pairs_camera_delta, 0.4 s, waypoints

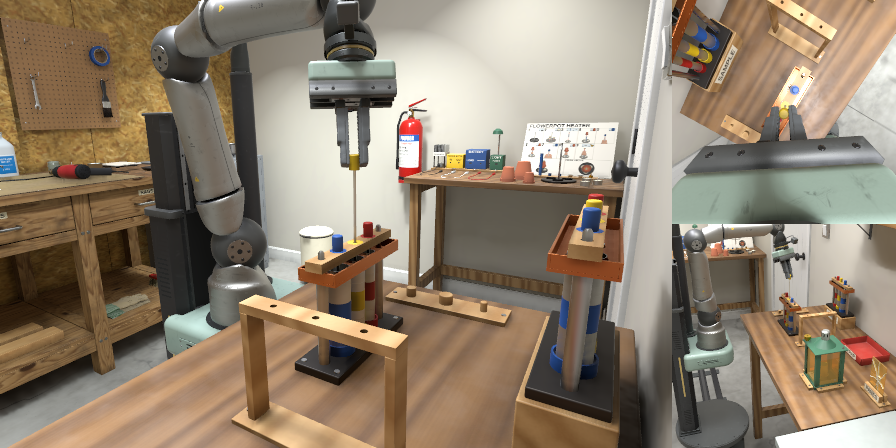R 23 -87 553, 3 99 -10, -100 3 -3, 12. Camera 312, -2 -97 -24

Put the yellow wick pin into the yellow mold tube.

position x=+1 y=+79 z=+19 grip=-12
